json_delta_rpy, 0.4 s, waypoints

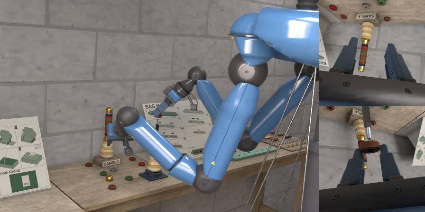R 556 88 282, 57 35 -75, -52 85 0, 30. L 552 301 189, 68 -39 -62, 50 87 0, 49. Base. Camera -514 1198 622, 68 -71 -20, -71 -70 8

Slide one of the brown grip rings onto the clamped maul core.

{"right": {"position": {"x": -0.4, "y": 0.7, "z": -46.9}, "grip": 0.26}, "left": {"position": {"x": 0.0, "y": 0.1, "z": 0.0}, "rotation": {"roll": 0.0, "pitch": 0.0, "yaw": 0.1}}, "base": {"forward": 0.1, "left": 0.1, "turn_left": 0.0}}
